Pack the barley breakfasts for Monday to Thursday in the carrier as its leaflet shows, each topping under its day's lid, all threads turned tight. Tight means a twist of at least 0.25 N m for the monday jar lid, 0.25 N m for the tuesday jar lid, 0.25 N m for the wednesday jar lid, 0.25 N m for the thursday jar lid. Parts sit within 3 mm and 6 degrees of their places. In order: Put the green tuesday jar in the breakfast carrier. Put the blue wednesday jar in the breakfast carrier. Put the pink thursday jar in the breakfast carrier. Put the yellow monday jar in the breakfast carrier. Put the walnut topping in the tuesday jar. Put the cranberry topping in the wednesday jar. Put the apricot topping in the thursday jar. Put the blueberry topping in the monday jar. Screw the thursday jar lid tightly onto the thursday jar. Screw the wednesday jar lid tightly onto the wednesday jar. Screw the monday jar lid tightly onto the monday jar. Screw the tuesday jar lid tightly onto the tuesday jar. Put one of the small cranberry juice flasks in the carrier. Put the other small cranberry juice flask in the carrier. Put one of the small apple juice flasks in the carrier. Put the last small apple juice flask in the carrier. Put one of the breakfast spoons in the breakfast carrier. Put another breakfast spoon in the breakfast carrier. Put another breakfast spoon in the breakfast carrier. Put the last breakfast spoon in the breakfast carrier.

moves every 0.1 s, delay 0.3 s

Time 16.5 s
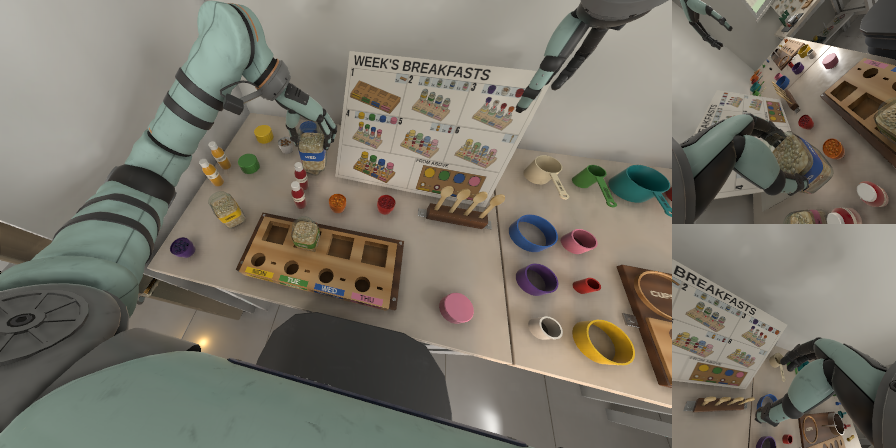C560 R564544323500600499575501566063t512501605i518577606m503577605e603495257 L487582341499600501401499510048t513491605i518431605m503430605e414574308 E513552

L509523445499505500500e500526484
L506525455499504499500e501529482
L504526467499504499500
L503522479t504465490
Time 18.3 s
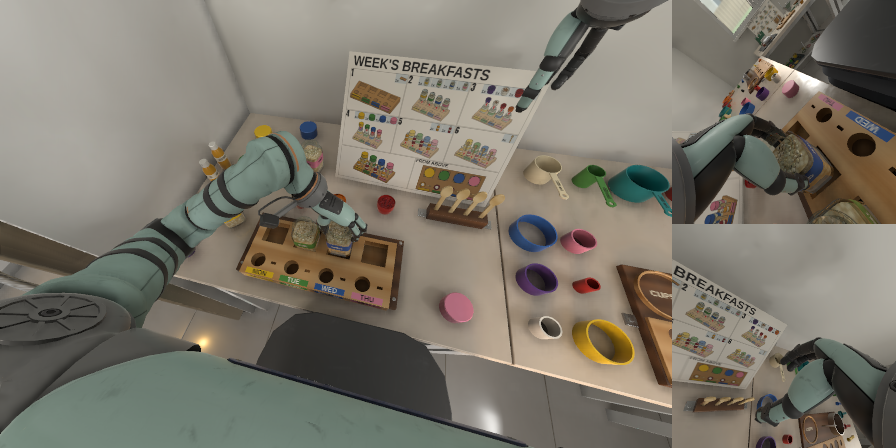C560 R564544323500600500575500566063t512501605i518577606m503577605e603495258 L498605302500600499403500523048t513491605i518431605m503430605e415596294 E513552

L500508499
L500508499
L500506499
L500503499
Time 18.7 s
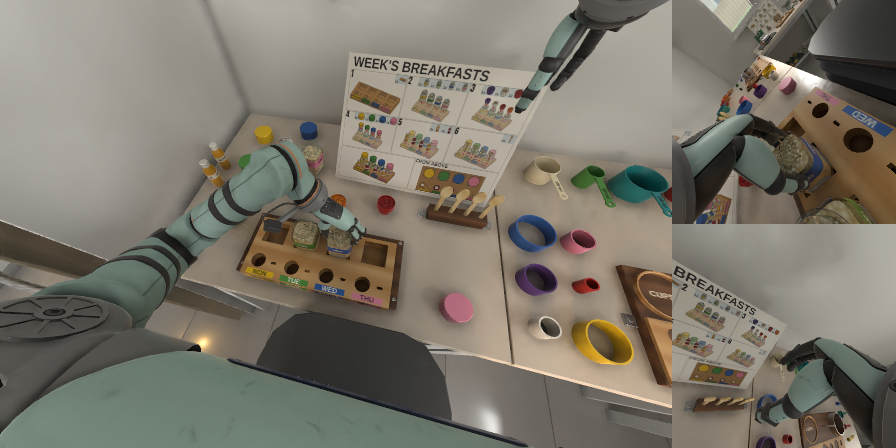C560 R564544323500600500575500566063t512501605i518577606m503577605e603495258 L498610302500600499403501523048t513491605i518431605m503430605e415599291 E513552

hold
L499499499
hold
hold
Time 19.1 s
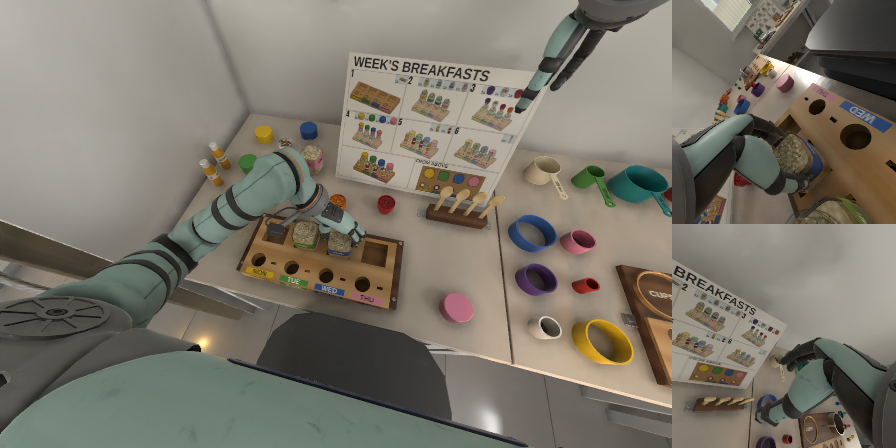C560 R565544323500600500575500566063t512501605i518577606m503577605e603496258 L499613302500600499403500523048t513491604i518431605m503430605e415601289 E513552

L500500499t502473494i499518497m501509498
Lt501491500i499506500m500503500
L499500499t500501500i500499500m500499500
Lt500501500i500499500m500499500
Lt500501500i501498500m500498500
R500498499 Lt500502500i500498500m500498500
Lt500506500i500495500m500494500
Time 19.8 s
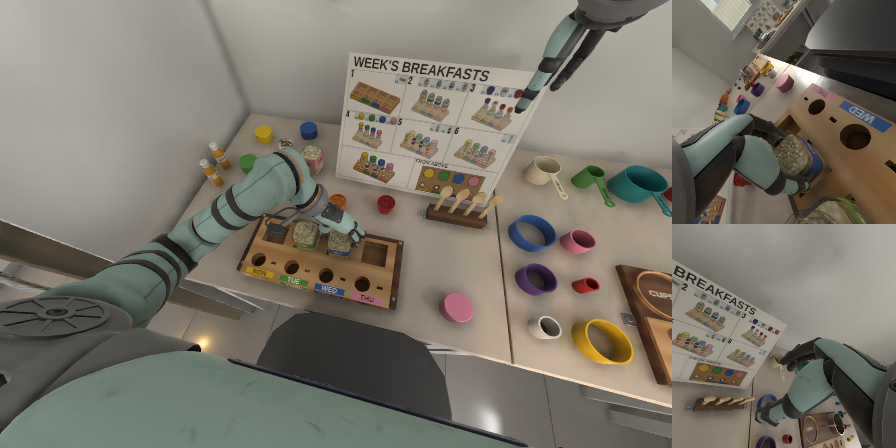C560 R565545323500600500575500566063t512501605i518577606m503577605e603496258 L498613302500600499403500523051t513493605i518429605m504429605e415601289 E513552

Lt500507500i500493500m500492500
Lt500504500i500495500m500495500
Li500499500m500499500
L500496499t500499500m500502500
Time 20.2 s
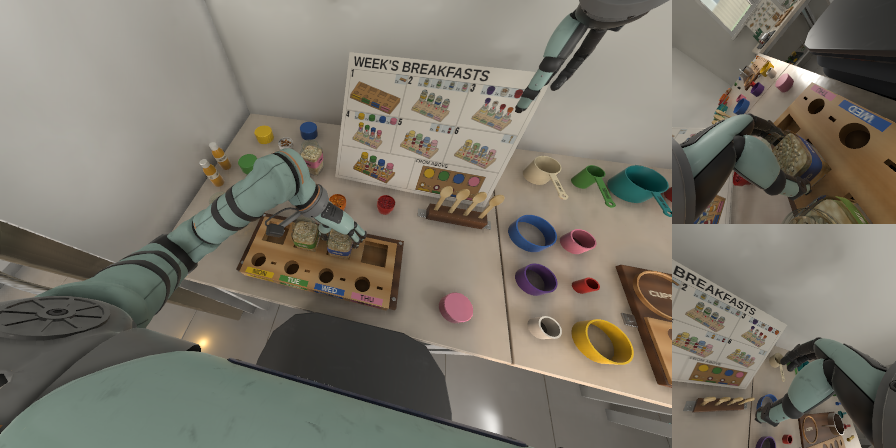C560 R565544323500600500575501566063t512501605i518577606m503577605e604496258 L498614302500600499403500523059t513497605i518425605m504425605e415602288 E513552

L500485499
L500471500
L502456502500501500500e504472530
L505447506500502500500e509465535
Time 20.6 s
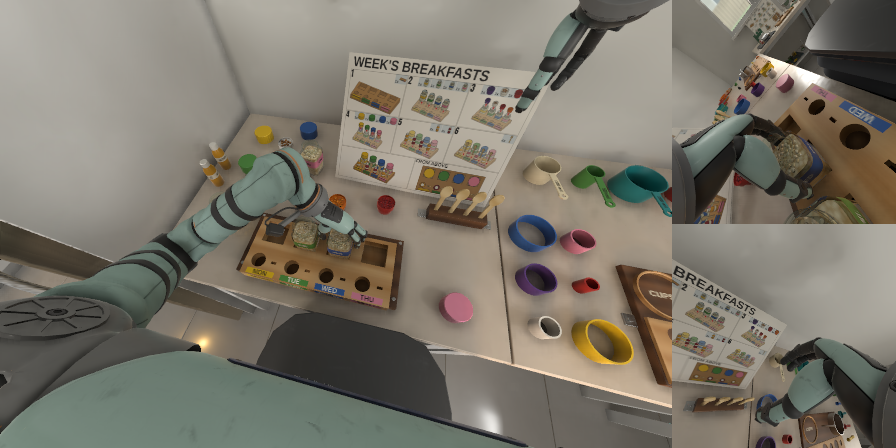C560 R565544323500600500575500566063t512501605i518577606m503577605e604495258 L498612302500600499403500523064t513499605i518423605m504422605e415601289 E513552

L513453519499503500500e518464535
L520464533499504500500e526470529
L521477544500504500500e529479521
L517488550501504500500e527486515
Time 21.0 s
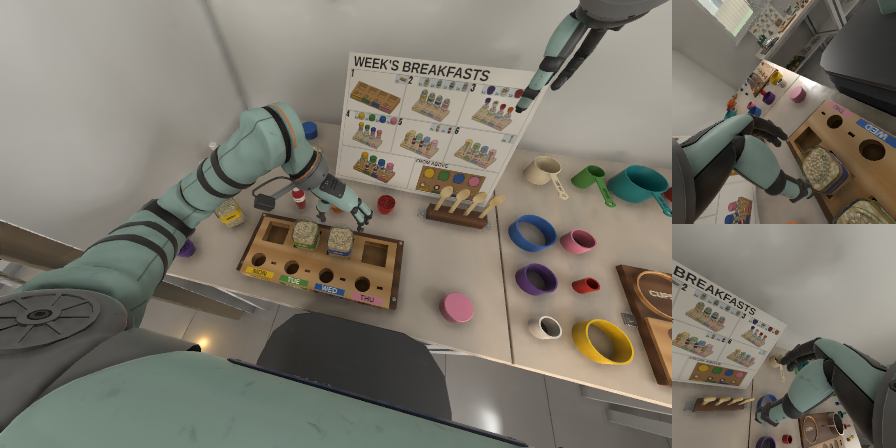C560 R565544323500600500575500566063t512501605i518577606m503577605e604495258 L499595304500600500403500524063t513499605i518423605m504423605e417589301 E513552

L503494552501503499500e518488510
L489496554501503499500e508488507
L477496552501503500500e502486506
L469497549501504500500e499486506
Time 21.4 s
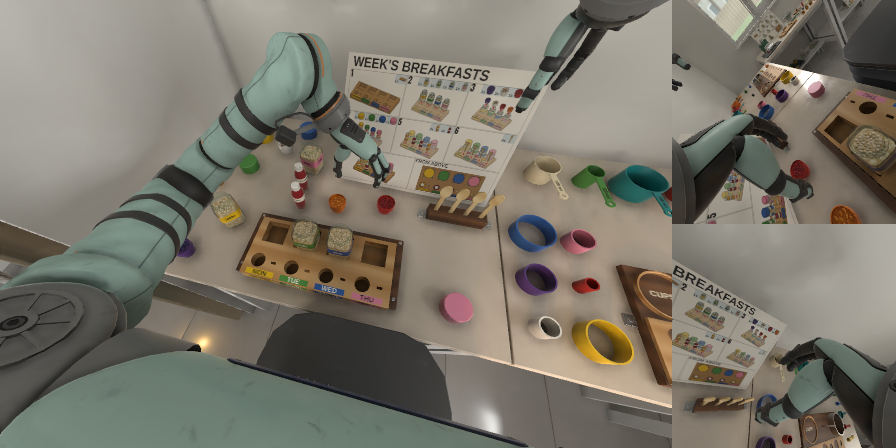C560 R565544323500600500575500566063t512501605i518577606m503577605e603495258 L508584325500600498405500531063t513499605i518423605m504423605e428578311 E513552

L465499547502504500500e499485505
L463502545502503501500e501485505
L462507543502503501500
L465515540501504501500
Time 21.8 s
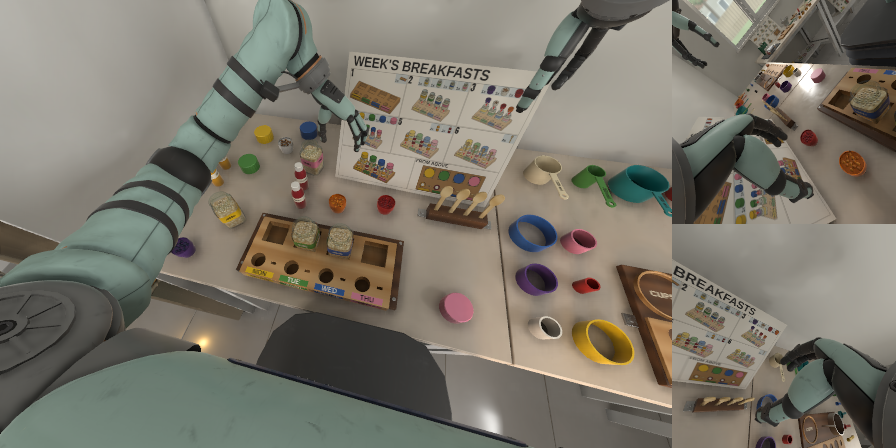C560 R565544323500600500575500566063t512501605i518577606m503577605e604495257 L498583348501600498407501536063t513499605i518423605m504423605e430571315 E513552

L473523531501503501500
L482529520502502501500
L490526508502502501500
L495519501
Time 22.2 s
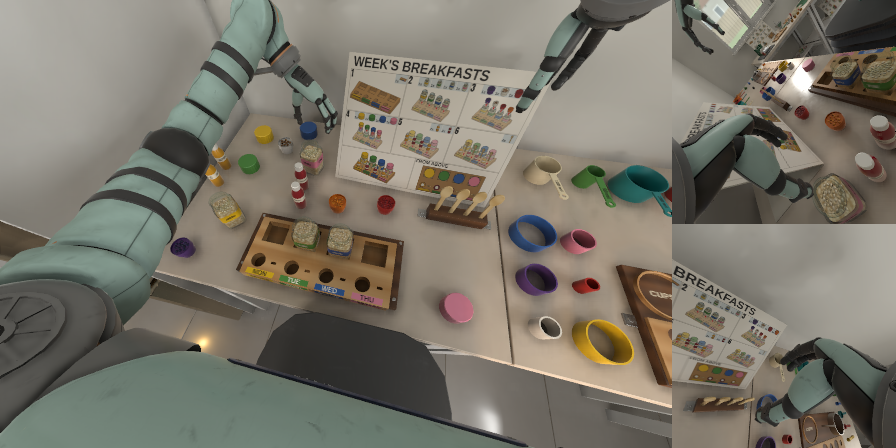C560 R565544323500600500575500566063t512501605i518577606m503577605e604495257 L483588367501600498409501541063t513499605i518423605m504423605e432565317 E513552

L498511499
L499505498
hold
hold
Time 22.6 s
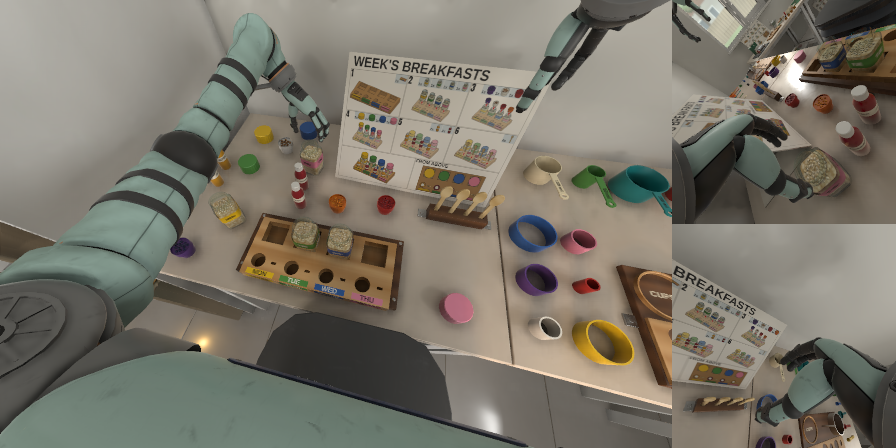C560 R565544323500600500575500566063t512501605i518577606m503577605e604495257 L479598371500600500410500543063t513499605i518423605m504423605e435566317 E513552

L500499499500501500500
hold
L500498498
L500499498t500502500i499498500m500497500
